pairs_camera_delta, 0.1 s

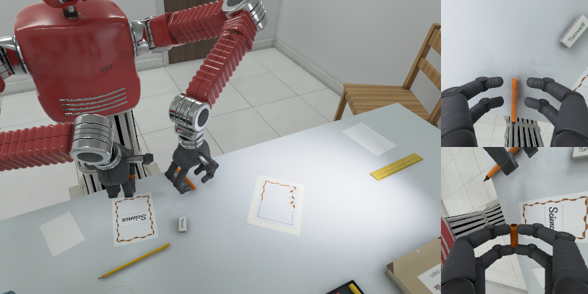R -239 82 787, -2 41 91, 12 91 -40, 7, tips 18 -12 130, 18 12 130, -18 6 130, -18 -6 129. L -77 98 865, -3 75 66, -80 38 -46, 34, tips 18 25 131, 18 -25 130, -18 -25 131, -18 25 131. Camera 675, 3 -75 -66

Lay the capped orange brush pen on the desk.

R: position x=+0 y=+0 z=+0 rotation rx=-0.1 ry=-0.1 rz=-0.1 grip=-7 thumb thumb_x=+0 thumb_y=+6 thumb_z=-4 index index_x=+0 index_y=-10 index_z=-5 middle middle_x=+0 middle_y=-8 middle_z=-5 ring ring_x=+0 ring_y=+8 ring_z=-5 | L: position x=-1 y=+4 z=+4 rotation rx=+0.0 ry=+0.0 rz=+0.0 grip=-2 thumb thumb_x=+0 thumb_y=-2 thumb_z=+0 index index_x=+0 index_y=+1 index_z=+0 middle middle_x=+0 middle_y=+2 middle_z=+0 ring ring_x=+0 ring_y=-2 ring_z=+0
